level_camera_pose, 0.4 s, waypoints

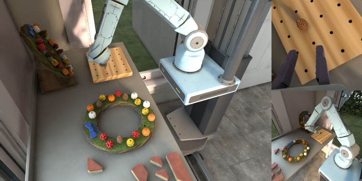R -157 626 884, 1 72 70, 100 2 -4, 37. Base. Camera 724, 0 69 72, 100 0 0
R461656471501572570600502496037 B500500500

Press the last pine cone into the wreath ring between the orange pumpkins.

R455662483511574566599500483037
